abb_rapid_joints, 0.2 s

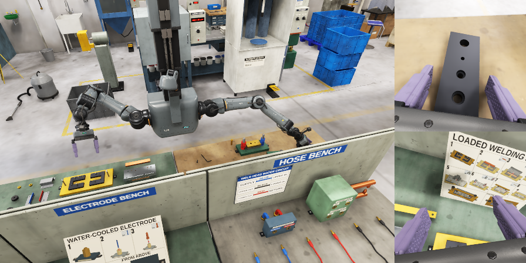R joints 60 135 -30 127 -64 32 -92, 301 -520 1234, 59 -1 -81, 34 -90 26, 94. L joints 16 94 -72 54 -8 -8 -36, 246 995 871, 27 74 -62, 94 -34 0, 80. Torso joints 379. Base. Camera 1314 -128 2072, -77 17 -62, 24 97 -3
T_ROB_R: MoveAbsJ [59.9,135.2,-30.3,127.3,-63.9,31.5,-92.2], vmax, fine, tool0;
T_ROB_R: g_MoveTo 94.0;
T_ROB_L: MoveAbsJ [16.1,93.7,-72.1,53.8,-8.0,-8.5,-36.5], vmax, fine, tool0;
T_ROB_L: g_MoveTo 80.0;
Set_torso [378.6];
Set_base [0.0,0.0,0.0];

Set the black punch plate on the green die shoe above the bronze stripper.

T_ROB_L: g_MoveTo 40.0;
Set_base [-0.1,-0.1,0.0];
